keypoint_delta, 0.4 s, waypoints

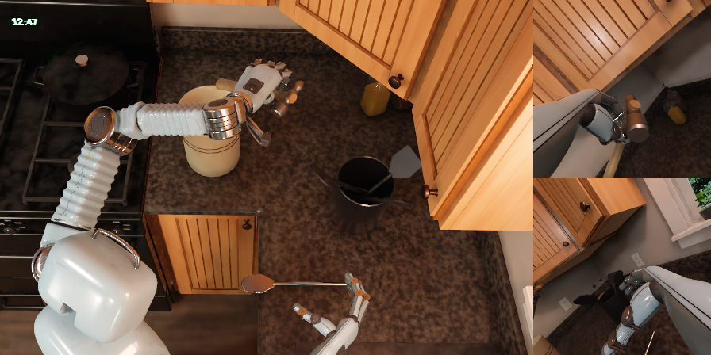R 170 1155 402, -46 27 84, 87 -4 49, 108, tips 16 23 126, 25 155 127, 7 155 127, -11 156 122, -28 156 103. L 57 1026 852, 13 95 27, -47 30 -83, 16, tips 16 -73 127, 25 -106 127, 6 -107 128, -11 -99 123, -28 -103 106. Camera 1413, 3 86 52, 100 -4 0

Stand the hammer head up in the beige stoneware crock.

R500500500 L459481516533496476517509455t502480492i498515496m499510497r500500500l500500500
